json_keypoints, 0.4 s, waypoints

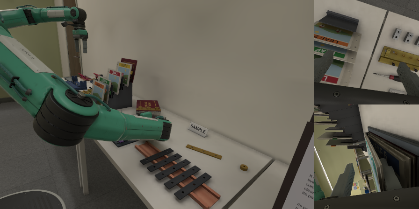R 560 -340 58, 11 97 -21, -3 -21 -98, 43. L 543 197 363, 0 0 -100, 0 100 0, 110. Base. Camera 97 -930 395, 69 66 -31, 71 -71 6
{"right": {"points": [546.9, -456.2, 82.8, 560.6, -332.9, 88.5, 558.7, -346.1, 26.6]}, "left": {"points": [543.5, 196.8, 483.4, 543.3, 261.9, 363.4, 543.3, 131.9, 363.3]}, "base": [0.0, 0.0, 0.000]}

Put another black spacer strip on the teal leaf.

{"right": {"points": [536.0, -536.9, 99.2, 549.8, -413.6, 96.3, 547.2, -430.9, 35.5]}, "base": [0.1, 0.1, 0.000]}
